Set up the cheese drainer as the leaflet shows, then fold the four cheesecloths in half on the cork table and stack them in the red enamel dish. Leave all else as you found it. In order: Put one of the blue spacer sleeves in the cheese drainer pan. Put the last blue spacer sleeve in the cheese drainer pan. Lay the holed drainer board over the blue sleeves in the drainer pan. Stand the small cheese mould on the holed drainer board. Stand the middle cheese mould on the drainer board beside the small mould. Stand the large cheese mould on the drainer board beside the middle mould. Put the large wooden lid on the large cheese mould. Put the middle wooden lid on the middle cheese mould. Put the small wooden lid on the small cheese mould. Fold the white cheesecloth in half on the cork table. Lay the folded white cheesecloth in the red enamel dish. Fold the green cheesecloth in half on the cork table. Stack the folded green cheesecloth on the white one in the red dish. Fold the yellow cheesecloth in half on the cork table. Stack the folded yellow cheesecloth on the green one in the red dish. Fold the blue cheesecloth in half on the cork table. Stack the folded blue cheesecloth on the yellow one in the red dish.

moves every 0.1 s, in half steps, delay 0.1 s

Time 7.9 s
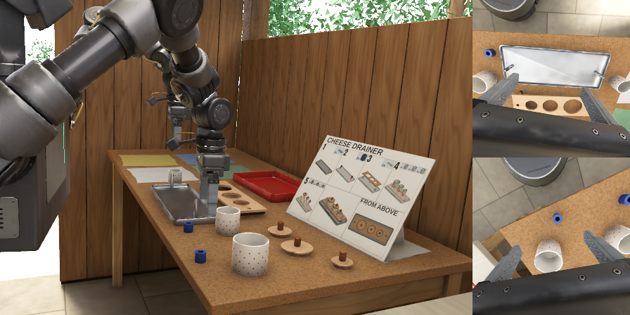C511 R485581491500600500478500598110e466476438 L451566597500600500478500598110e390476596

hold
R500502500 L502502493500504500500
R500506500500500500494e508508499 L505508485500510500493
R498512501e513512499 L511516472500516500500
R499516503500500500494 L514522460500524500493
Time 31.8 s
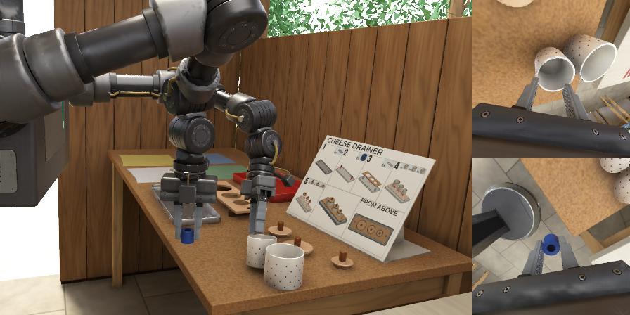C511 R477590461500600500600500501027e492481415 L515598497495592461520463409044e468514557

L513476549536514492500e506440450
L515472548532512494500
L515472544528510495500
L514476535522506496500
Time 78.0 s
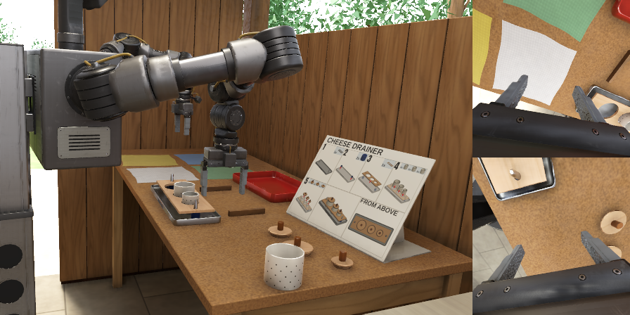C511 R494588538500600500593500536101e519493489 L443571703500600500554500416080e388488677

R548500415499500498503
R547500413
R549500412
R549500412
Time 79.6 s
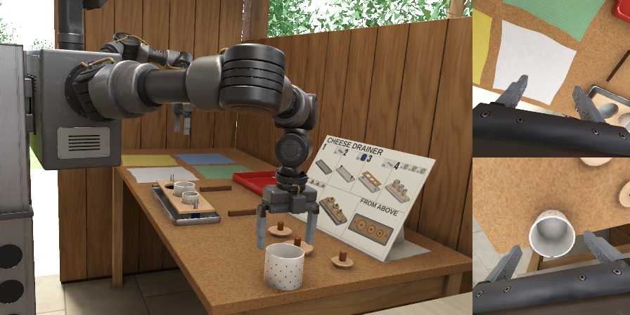C511 R530596474499600500593501536110e504507424 L443571703500600500554500416080e388488677

R498538501e505528502
R499520498e501520497
Re498508494
R501500502
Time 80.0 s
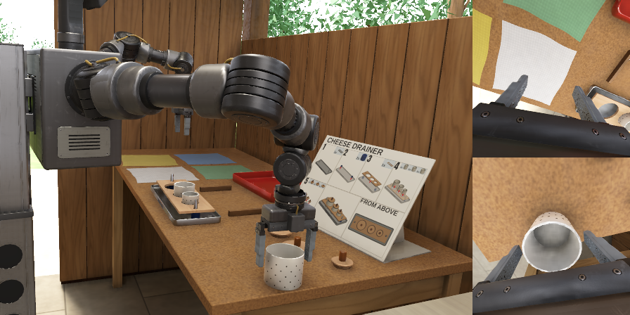C511 R530606474499600500593501536110e506511425 L443571703500600500554500416080e388487677

hold
hold
hold
R499500498500500500493
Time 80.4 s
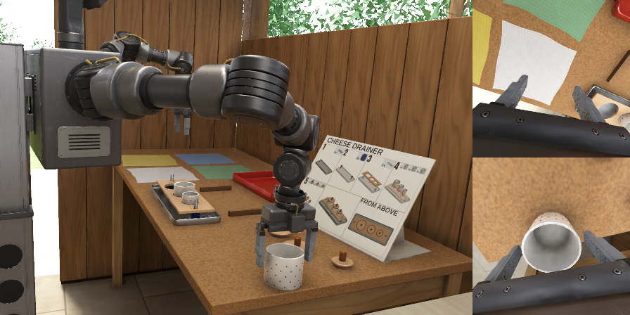C511 R530606474500600500593500536110e506511425 L443571703500600500554500416080e388487677

hold
hold
R500500500500500500493
R500500500500500500493
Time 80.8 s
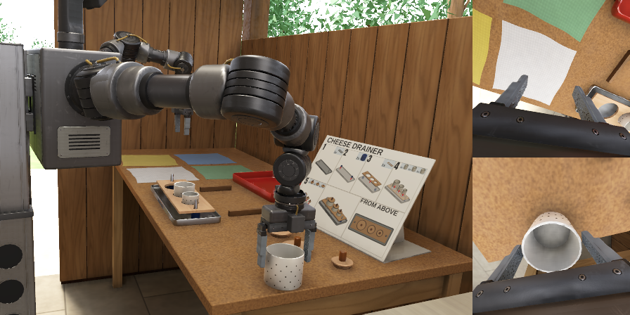C511 R530606474500600500593500536099e506511425 L443571703500600500554500416080e388487677

R500500500500500500493
R500500500500500500493
R500500500500500500493
R500498500500500500493
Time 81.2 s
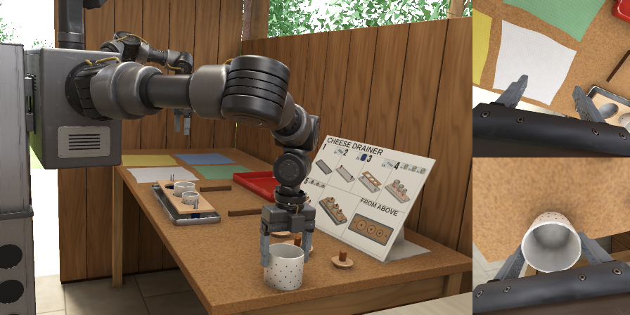C511 R530606474500600500593500536085e506511425 L443571703500600500554500416080e388487677

R500498500500500500493
hold
R500500500500500500493
R500500500500500500504
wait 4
R498484501
